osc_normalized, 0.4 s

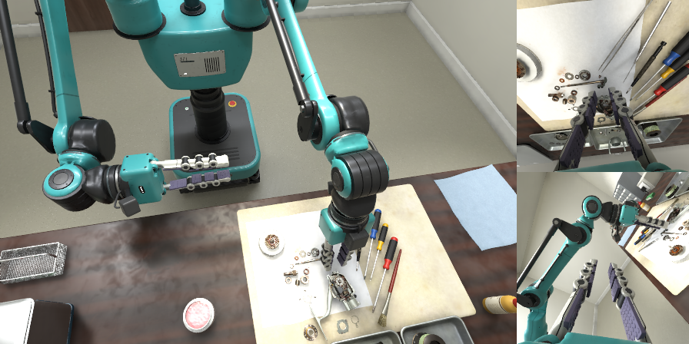R 700 20 993, 0 100 -1, 29 -1 -96, 24. L 874 239 843, 31 4 -95, -11 99 1, 25. Camera 960 29 1436, -48 13 -87, 18 98 4

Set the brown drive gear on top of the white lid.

[0.000, 0.000, 0.000, 0.000, 0.000, 0.000, 0.59, -0.308, 0.178, 0.385, 0.000, 0.000, 0.000, 0.56]
